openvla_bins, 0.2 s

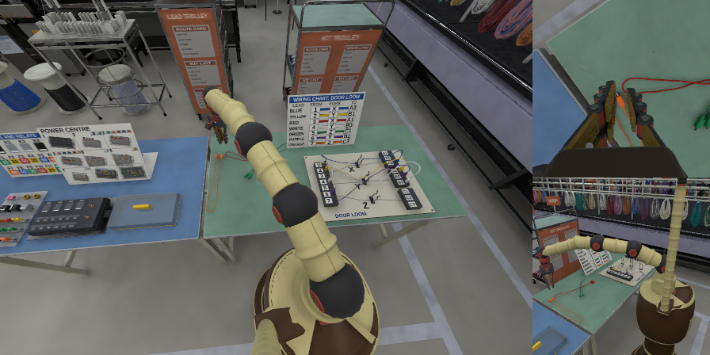R -239 -210 1075, 0 53 85, 93 32 -19, 16. Base. Head -13 57. Camera 895, 0 -54 -84

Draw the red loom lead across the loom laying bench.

130 133 131 128 156 171 30 128 128 128 128 128
